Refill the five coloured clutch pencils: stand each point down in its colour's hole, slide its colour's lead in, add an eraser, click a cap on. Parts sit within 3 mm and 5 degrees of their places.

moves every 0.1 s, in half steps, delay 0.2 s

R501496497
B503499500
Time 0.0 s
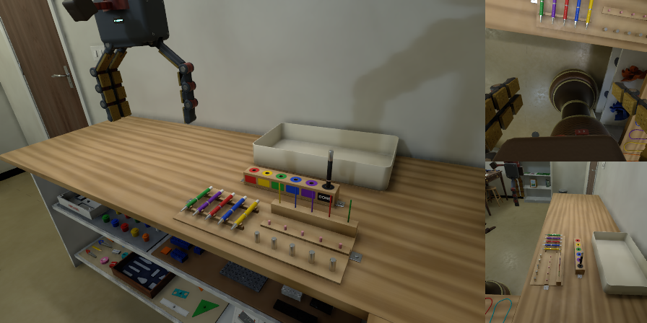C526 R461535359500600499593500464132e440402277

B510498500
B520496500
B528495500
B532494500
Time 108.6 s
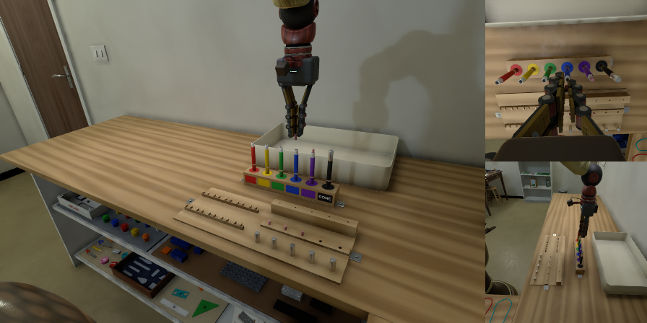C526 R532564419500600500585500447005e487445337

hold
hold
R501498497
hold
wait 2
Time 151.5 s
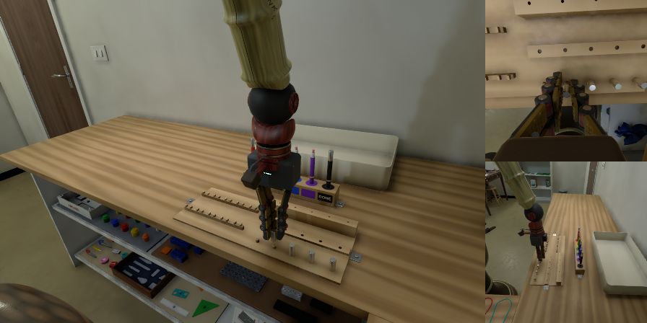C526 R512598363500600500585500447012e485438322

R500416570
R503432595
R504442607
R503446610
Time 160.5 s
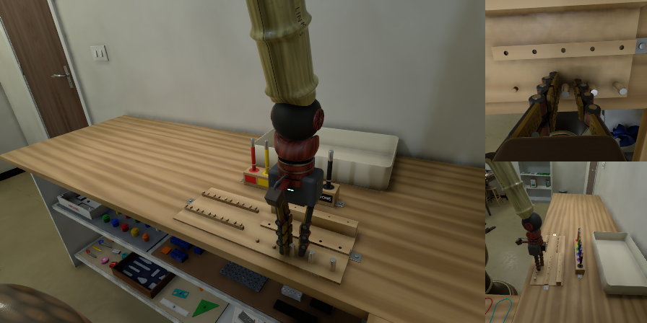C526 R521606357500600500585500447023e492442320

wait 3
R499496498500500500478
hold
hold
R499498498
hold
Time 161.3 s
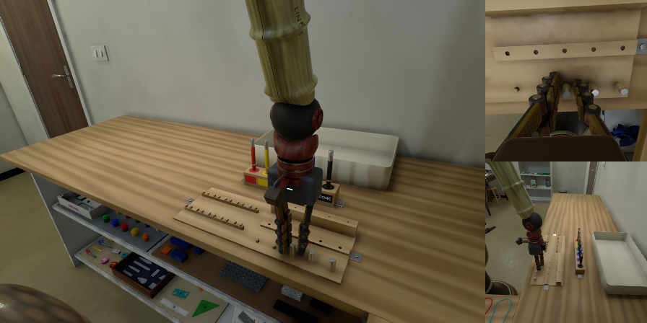C526 R521605358500600500585500447023e492442320

hold
hold
hold
hold
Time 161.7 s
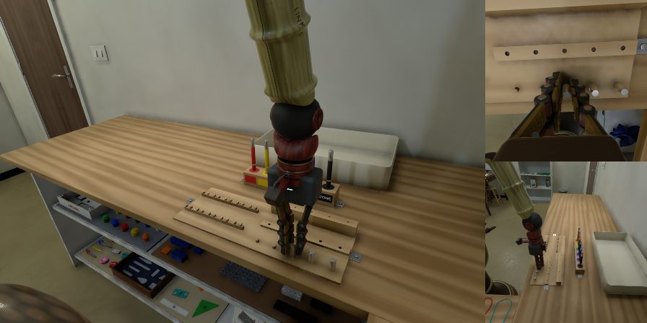C526 R521606357500600500585500447013e492442320

hold
R499488498
R499472498
R499450498
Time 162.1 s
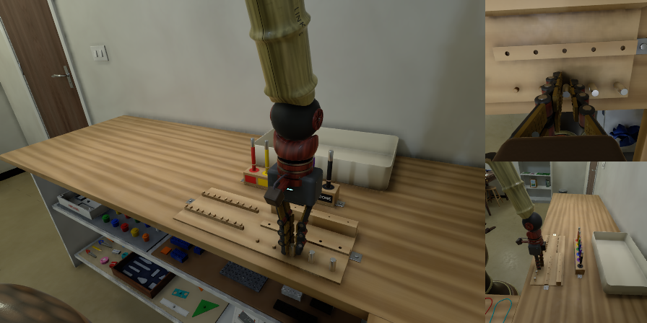C526 R521606357500600500585500447012e492442320

R497424499
R498408511
R500404539
R502416567
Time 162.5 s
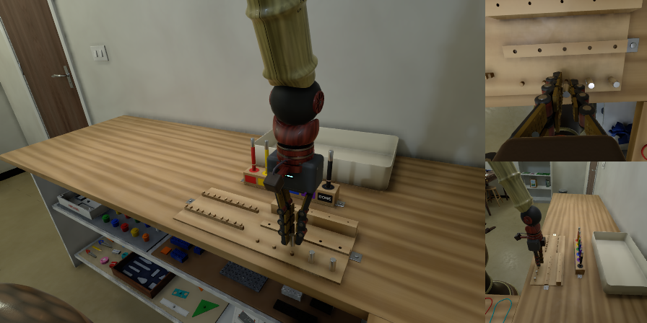C526 R521596358500600500585500447012e489435316

R503428593
R503440605
R503444610
R503446610
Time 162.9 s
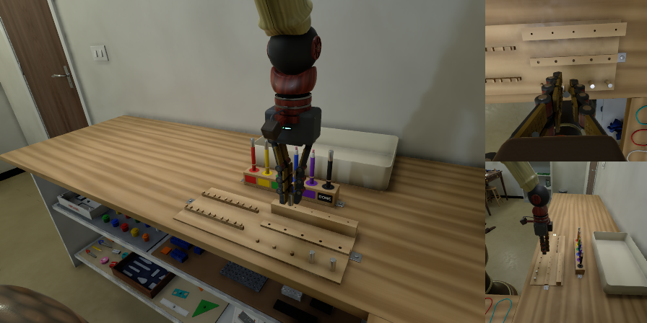C526 R521579370500600500585500447012e483428315

R503450610
R503456610
R504466611
R504478607
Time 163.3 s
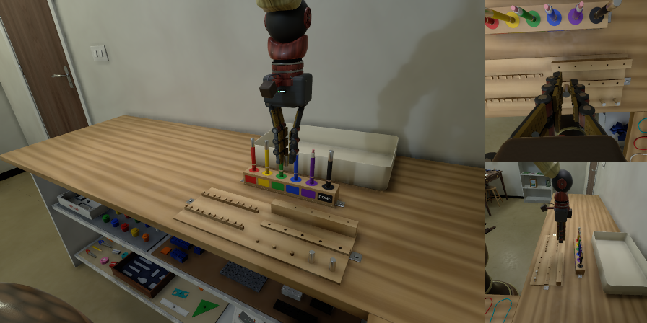C526 R522568394500600499585500447012e481432324

R505490594
R503496574
R503496549
R499496527
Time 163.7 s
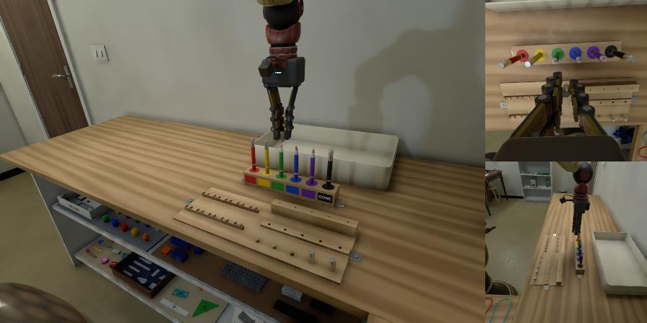C526 R523564417500600499585500447012e482442335

hold
R499498498502500499500
hold
hold
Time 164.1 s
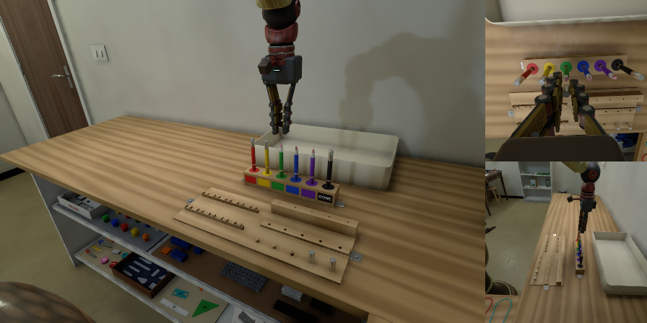C526 R523564424500600500585500447012e482447339

hold
hold
R502496496
hold
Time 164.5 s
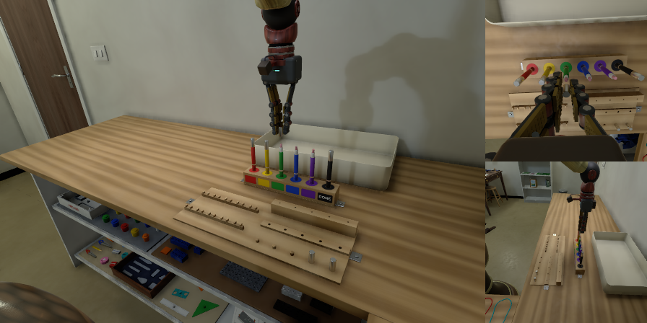C526 R523564424500600500585500447012e482447339

hold
hold
R499510498
R500524500
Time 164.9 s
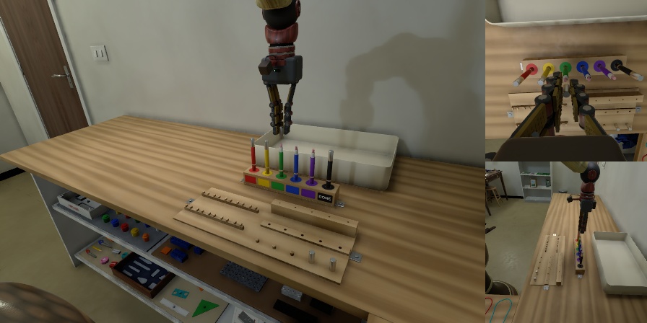C526 R524564424500600500585500447012e482446339

R500530500
R500522500
R501514497
R499512496
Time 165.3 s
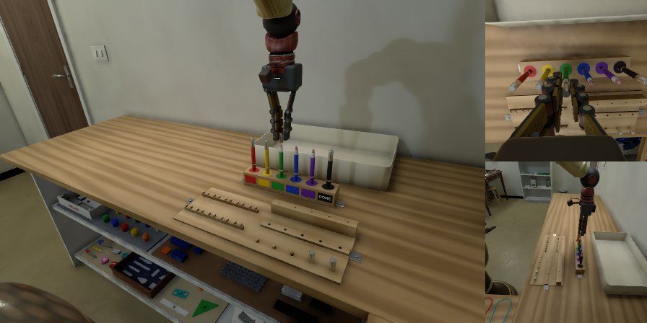C526 R524569425500600500585500447012e483449340

R501508497
R499508498
R499504498
R501502497
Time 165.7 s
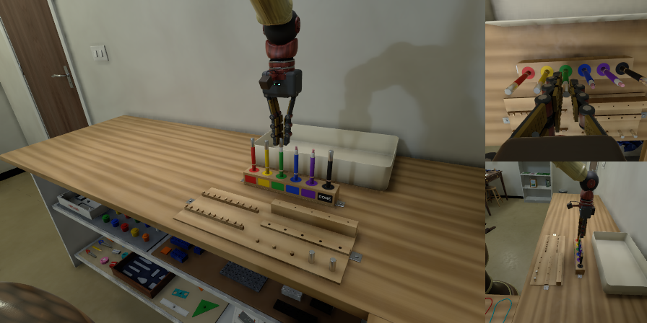C526 R524572425500600500585500447012e483451341

hold
R501504497
hold
hold
